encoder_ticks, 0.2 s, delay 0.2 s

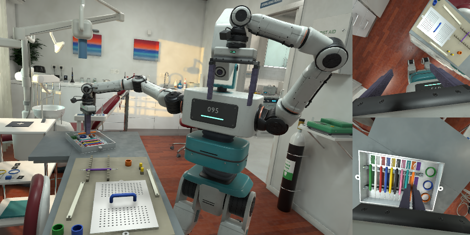R joints 59 113 -81 62 -70 79 -32, 127 -780 59, 0 0 -100, -35 -94 0, 7. L joints 156 27 -103 95 -31 104 -112, 287 103 400, 0 0 -100, 0 -100 0, 128. Torso joints 368. Base. Camera 1075 347 497, -85 -48 -21, -50 86 9
2715,3336,1131,2749,1254,2946,1684,7,3820,2360,873,3130,1698,3229,777,128,368,0,0,2048

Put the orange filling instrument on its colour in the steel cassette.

2717,3333,1118,2750,1257,2933,1682,0,3820,2359,872,3130,1698,3230,777,128,368,0,0,2048
